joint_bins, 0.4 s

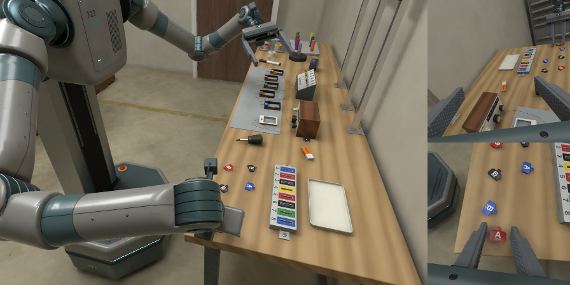R joints 38 54 -30 87 91 -89 -70, 596 -381 749, 3 53 -84, 100 -6 0, 42. L joints 34 43 -13 112 88 -63 143, 656 204 974, 50 -79 -35, -87 -45 -21, 128. Torso joints 605. Camera 669 -778 1284, -18 79 -59, 97 24 3

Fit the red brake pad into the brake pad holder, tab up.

150 124 103 153 85 105 165 83 128 128 128 128 128 128 128 255 128
